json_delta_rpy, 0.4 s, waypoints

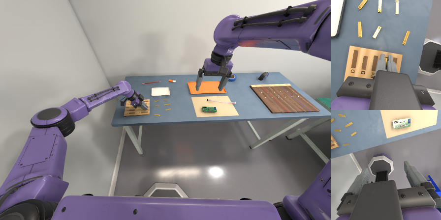R 531 -189 300, 0 0 -100, 0 -100 0, 94. L 631 152 29, 6 -48 -87, -99 -11 0, 8. Camera 127 2 624, 63 1 -77, 2 -100 0

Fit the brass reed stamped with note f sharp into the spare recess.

{"right": {"position": {"x": 0.0, "y": -0.1, "z": -0.1}}, "left": {"position": {"x": -0.4, "y": 0.0, "z": -0.2}, "rotation": {"roll": 0.0, "pitch": 0.0, "yaw": -0.5}, "grip": 0.22}}
